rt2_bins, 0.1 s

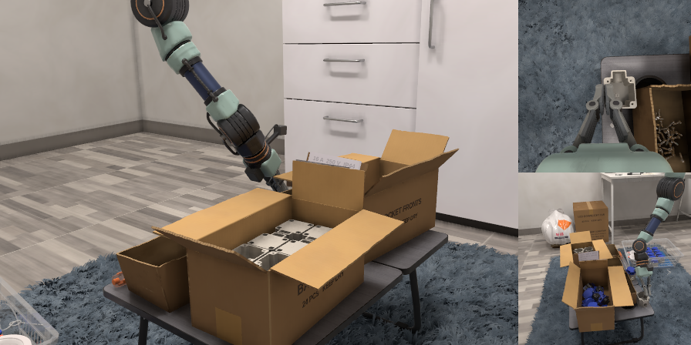R 209 231 313, 0 62 -79, 100 0 0, 1. Base. Camera 964 -716 696, -63 73 -27, 76 65 -3

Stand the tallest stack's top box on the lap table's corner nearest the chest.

0 128 128 128 128 128 128 201 128 128 128
